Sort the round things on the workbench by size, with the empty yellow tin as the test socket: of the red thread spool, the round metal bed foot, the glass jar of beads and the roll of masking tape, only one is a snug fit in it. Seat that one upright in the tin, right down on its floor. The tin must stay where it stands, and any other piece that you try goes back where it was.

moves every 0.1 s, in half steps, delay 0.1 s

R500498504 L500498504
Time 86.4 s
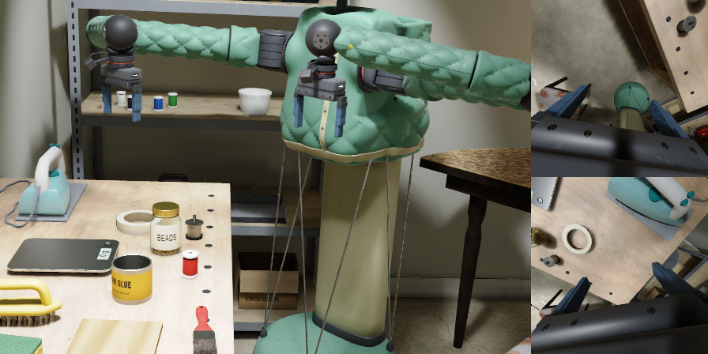C518 R413612712500600500426500567110e382573834 L538605666500600500426500567110e661569647

L485500498
L458504491
R499498502 L429510483
L407514477
L397518473e396492468
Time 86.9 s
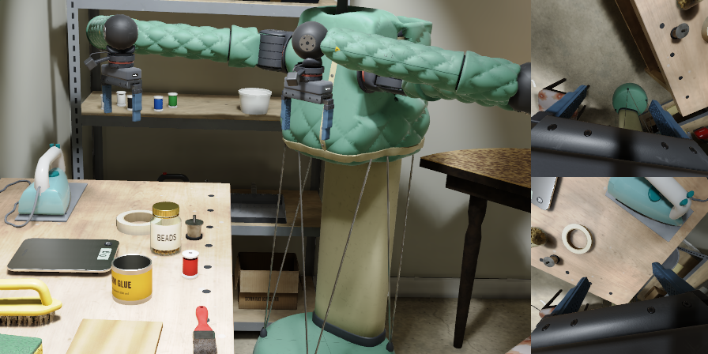C518 R413612712500600500426500567110e382573834 L525608663500600501426500567110e649568642

L394518471
L395514472
L397516473
L393516473
L393518473e389504487
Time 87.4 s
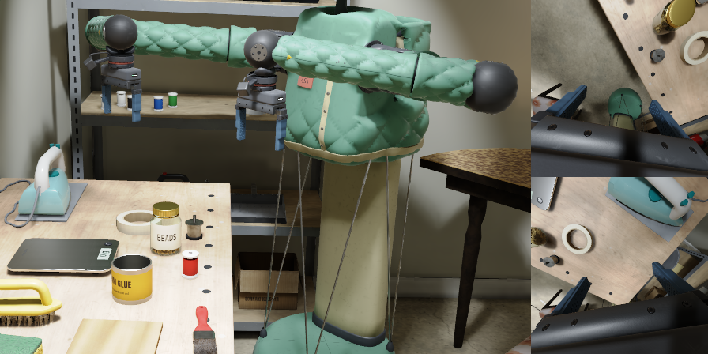C518 R413612712500600500426500567110e382573834 L498613654501600501426500567110e623568636

L394516471e390500493
L394516471
L395518472
L398524472
L398532472e391520507
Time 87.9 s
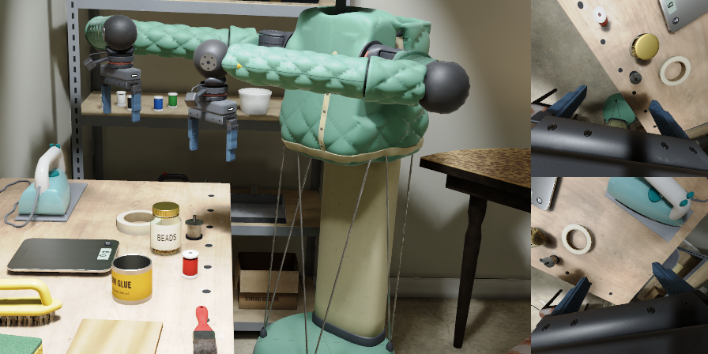C518 R413612712500600500426500567110e382573834 L471619646501600501426500567110e597569636

L405542471e393522511
L418556477e407530512
L437566481e421540511
L459564487e441540509
L478558494e464536506
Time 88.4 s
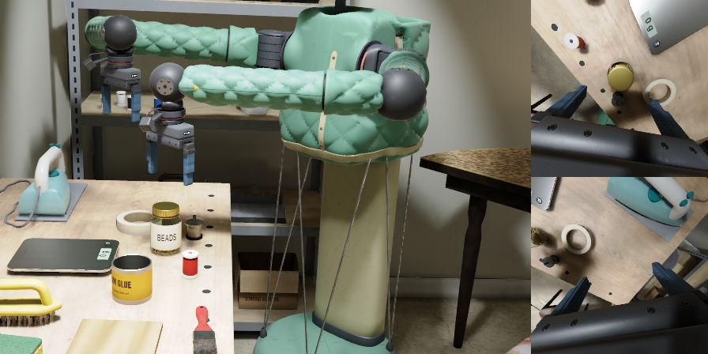C518 R412612712500600500426500567110e382572834 L451634640501600501426500567110e578575638

L496536500
L503514499
R504496500
hold
hold
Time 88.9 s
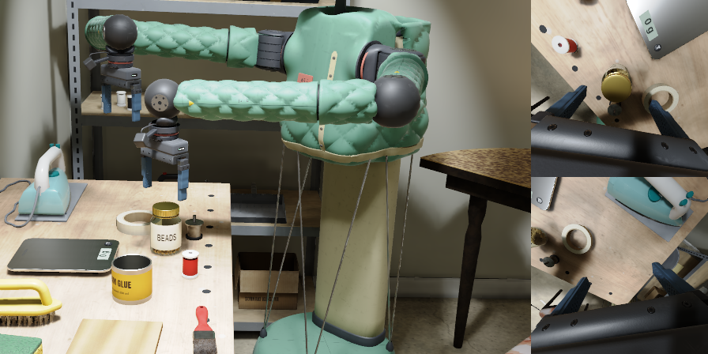C518 R413612712500600500426500567110e382573834 L450639640500600500426500567110e578577638

R502498501 L502498501
hold
L503494502
L505494503
hold
hold
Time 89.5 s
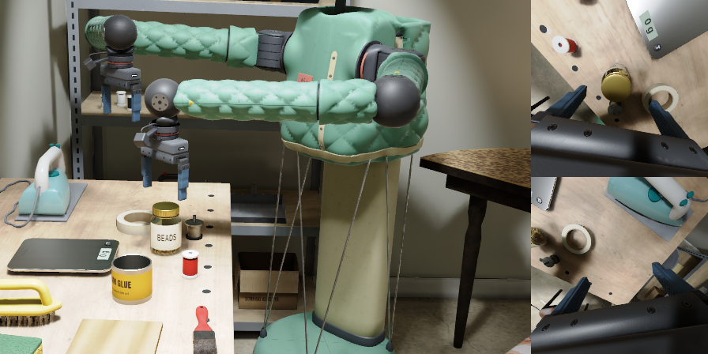C518 R413612712500600500426500567110e382573834 L451639640500600500426500567110e578577638

hold
L504512498499500502472
L505528491
L507542492
L505546496
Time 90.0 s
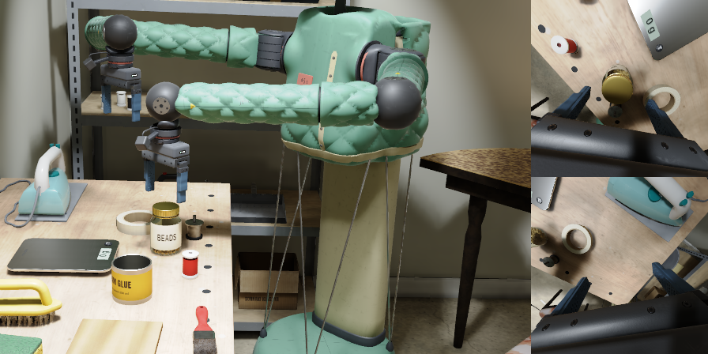C518 R413612712500600500426500567110e382573834 L451643639500600500426500567082e579580637

L503540499
L503526499
L502508501
hold
hold
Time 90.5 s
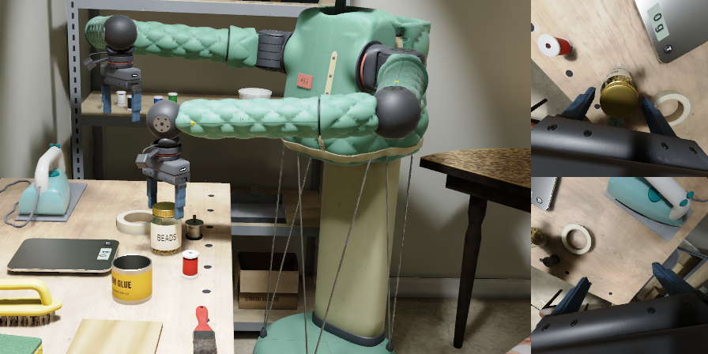C518 R413612712500600500426500567110e382573834 L451650639500600500426500567082e579583637

hold
hold
L502498501500500500460
L502498501500500500460
L502496501500500500460
L503496502500500500460
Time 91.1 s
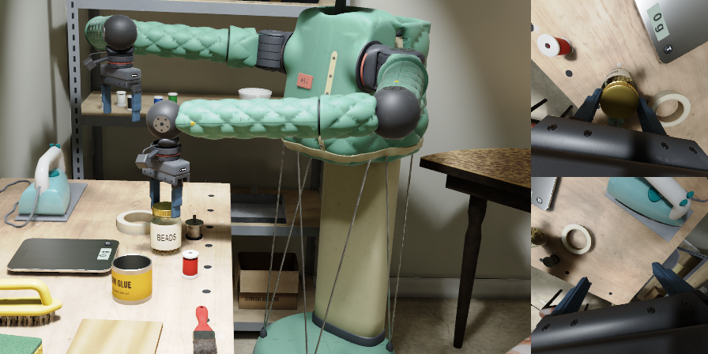C518 R413612712500600500426500567110e382573834 L451651639500600500426500567060e578583637

L503496502500500500490
L502496501500500500490
L502484501500500500490e482496503
L502460501e486486503
L503430499e486474503
L503406499e484470504
L500394481499502502500e485464505
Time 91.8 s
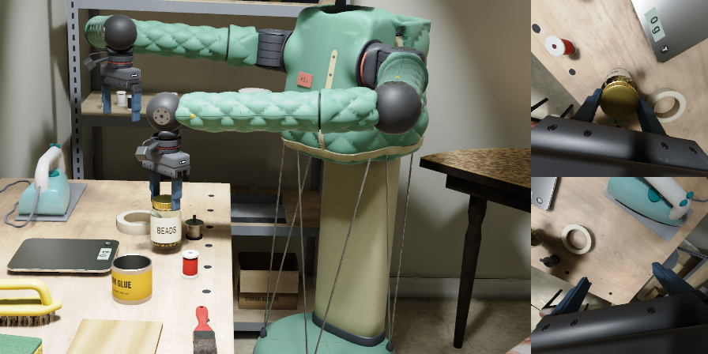C518 R413613712500600500426500567110e382573834 L451642638500600500426500567060e579577637

L495402453495500504500e483464506
L492428420494500506500e483478506
L488460400491500507500e471496506
L486486387491500507500e468508507
L485496384491500507500e463514508
